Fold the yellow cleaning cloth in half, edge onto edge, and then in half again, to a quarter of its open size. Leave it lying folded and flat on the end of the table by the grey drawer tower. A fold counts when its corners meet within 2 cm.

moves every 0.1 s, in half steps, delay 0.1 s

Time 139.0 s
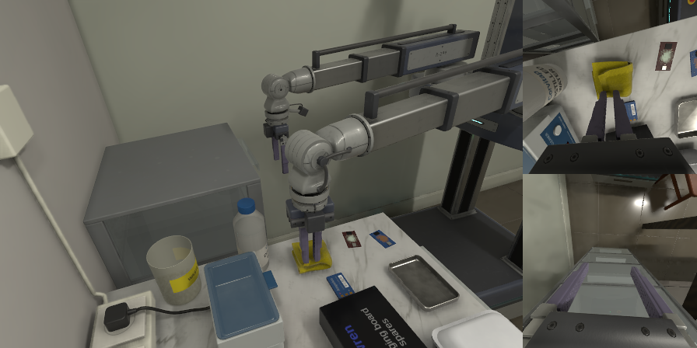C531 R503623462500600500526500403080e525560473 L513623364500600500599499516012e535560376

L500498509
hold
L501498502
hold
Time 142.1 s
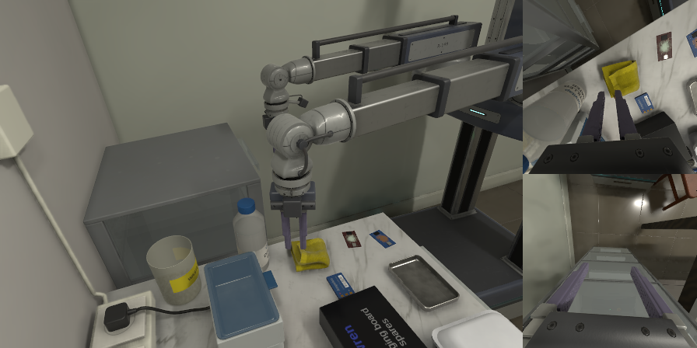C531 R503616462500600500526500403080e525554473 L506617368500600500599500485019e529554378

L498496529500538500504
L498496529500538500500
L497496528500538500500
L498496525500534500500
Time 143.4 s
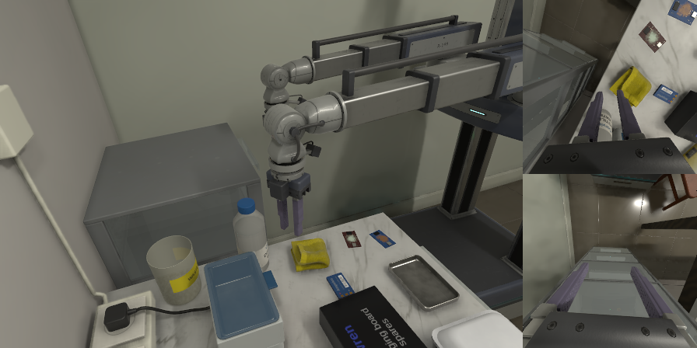C531 R503617462500600500526500403080e525554473 L505617380500600500577500436026e528554389

R500532500e500532500 L501530502e501532502
R501542502e500542500 L501542502e503542501
R501538502e500542500 L500538500e503542501
R501526502e500528500 L502524499e502528499
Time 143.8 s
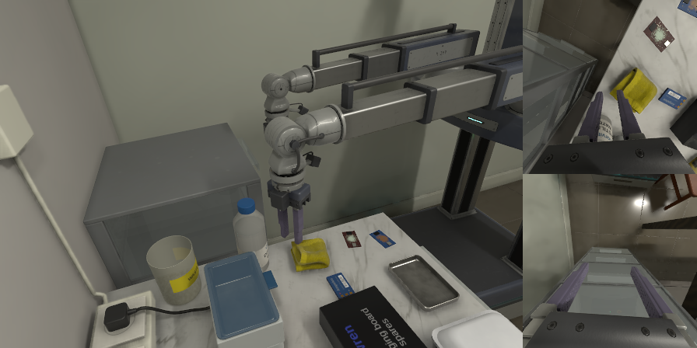C531 R503624462500600500526500403080e525560473 L505624380500600500577500436026e528560389

hold
hold
L501496502
hold
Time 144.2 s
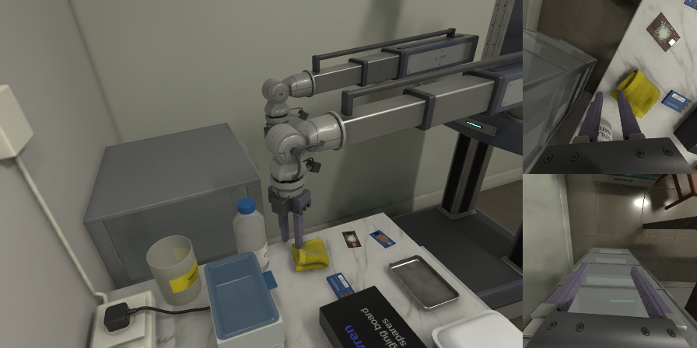C531 R503626463500600500526500403080e525563473 L505626380500600500577500436026e528563389

hold
L504498498500502500493
L506498495500502500486
L508498494
L506498495501500502482
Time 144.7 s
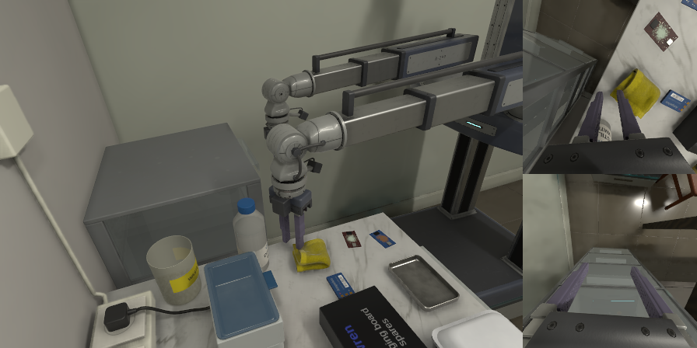C531 R503626463500600500526500403080e525563473 L505626379501600500576500435026e528563389

L507498497
L505498498
L504498498
hold
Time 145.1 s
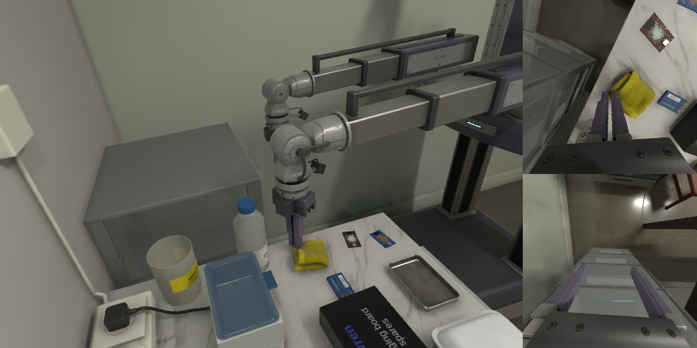C531 R503626462500600500526500403080e525563473 L507626378500600500576500435005e530563388

L502498499500500500495
hold
hold
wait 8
L500498500500498509500
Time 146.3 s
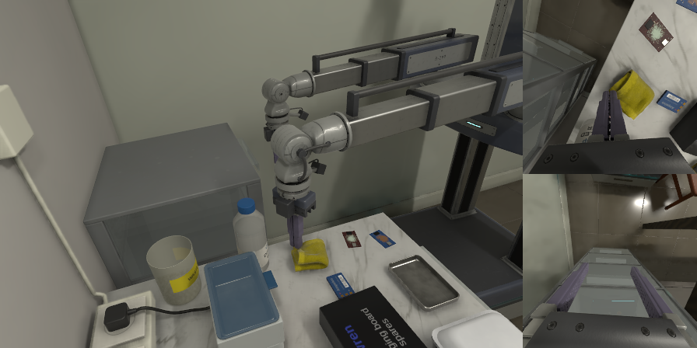C531 R503626462500600500526500403080e525563473 L507626378500600500576500435001e530563388

L501496502502498519500
L503492501503500527500
L504488500503498531500
L504482500503494536500
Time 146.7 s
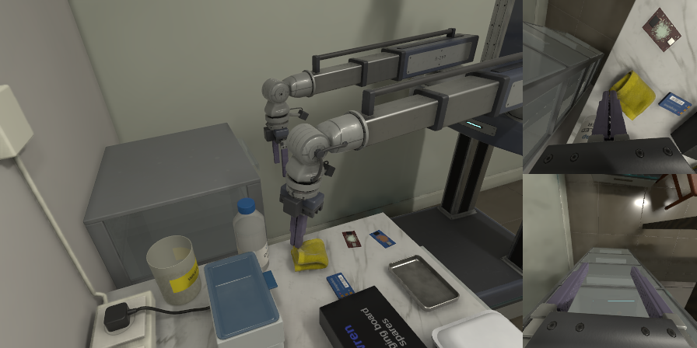C531 R503626462500600500526500403080e525563473 L507625378485599502576513436001e537563388

L507478501505490535500
L513476500508484532500
L515476500510480526500
L518478501513476523500
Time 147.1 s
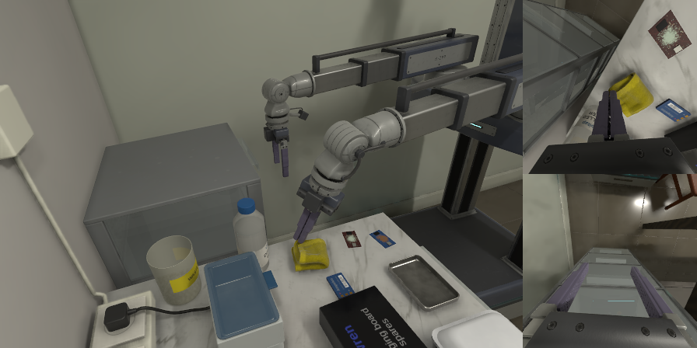C531 R503626462500600500526500403080e525563473 L509621378462592503576534444001e553563388

L520480500515474518500
L522482501517472514500
L522484501516472510500
L515490500510484507500
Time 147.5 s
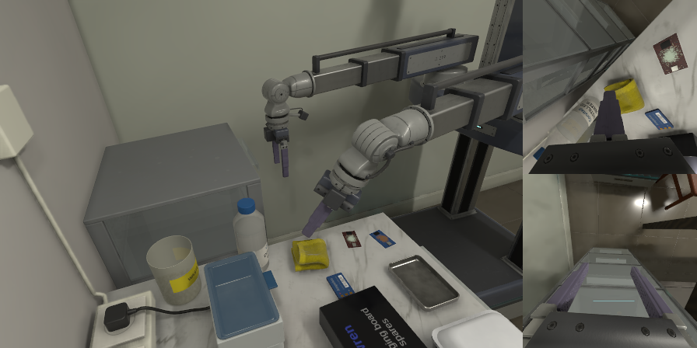C531 R503626462500600500526500403080e525563473 L513618378450586505580548465000e565563388

L504494500
hold
hold
R501490502e500492500 L503490501e500492500
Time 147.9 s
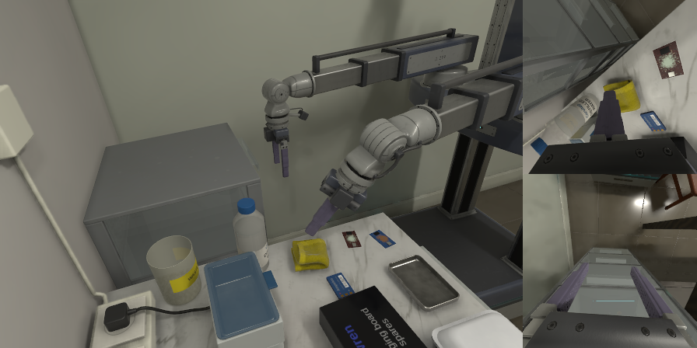C531 R503626462500600500526500403080e525563473 L514617378448585505580551470000e569563388

R501474502e500476500 L503474501e500476500
R500460500e500462500 L501460502e500462500
R500456500e500458500 L501456502e500458500
R500464500e500466500 L500464500e500466500
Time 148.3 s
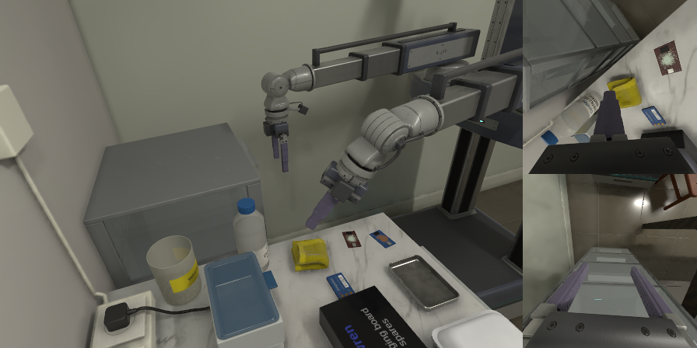C531 R503620462500600500526500403080e525559473 L514611378448585505580551469000e569559388

R503480501e500482500 L500480500e500482500
hold
hold
R500498500
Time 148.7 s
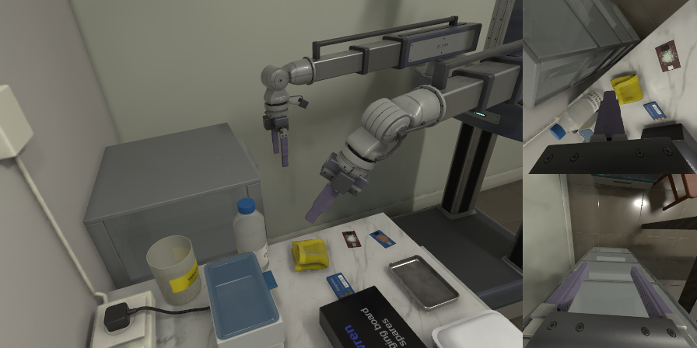C531 R503617462500600500526500403080e526554473 L514608378448585505580551469000e569554388

hold
hold
L500504496502496495500
L500512489503490488510
L497518484503486479507
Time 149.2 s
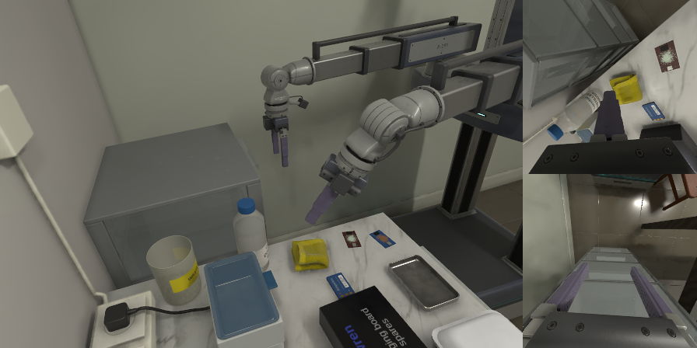C531 R503617462500600500526500403080e525554473 L514609377450587504583549472000e568554387

L498522481505484473508
L496522477506482469500
L496520477504480470500
L496516477504480470500
